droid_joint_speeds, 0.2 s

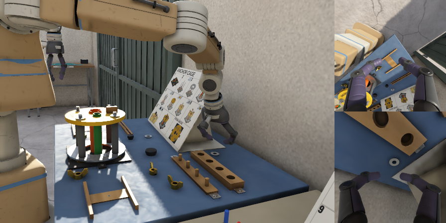R joints 84 37 -104 64 -50 -4 20, 566 -350 54, 37 6 -93, -14 99 1, 40, tips 0 -29 130, 0 28 131. L joints 129 47 -118 130 -74 20 20, 308 300 221, 0 0 -100, 86 50 0, 38, tips 0 28 146, 0 -27 146. Torso joints 547. Base. Camera -174 -821 367, 70 68 -24, 70 -71 3

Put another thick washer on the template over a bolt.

[-0.16, -0.21, 0.05, -0.20, 0.08, -0.23, 0.31, 0.68, 0.000, 0.000, 0.000, 0.000, 0.000, 0.000, 0.00, 0.00, 0.00, 0.01, 0.00, 0.00, 0.01, 0.70, 0.000, 0.000, 0.000, 0.000, 0.000, 0.000, 0.000, 0.000, 0.000, 0.00]
